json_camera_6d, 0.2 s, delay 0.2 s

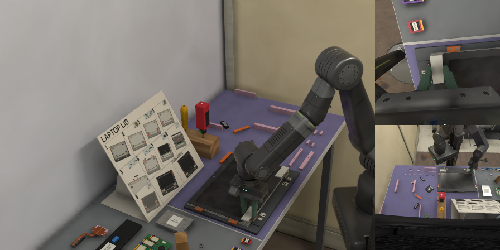R 203 284 1623, 7 85 52, -84 -23 49, 25. Base. Camera 1142, -7 -85 -52
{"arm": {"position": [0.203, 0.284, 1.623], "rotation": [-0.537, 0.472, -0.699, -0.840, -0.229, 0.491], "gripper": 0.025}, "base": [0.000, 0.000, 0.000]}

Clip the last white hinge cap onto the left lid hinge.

{"arm": {"position": [0.203, 0.286, 1.625], "rotation": [-0.537, 0.472, -0.699, -0.841, -0.229, 0.491], "gripper": 0.019}, "base": [0.000, 0.000, 0.000]}
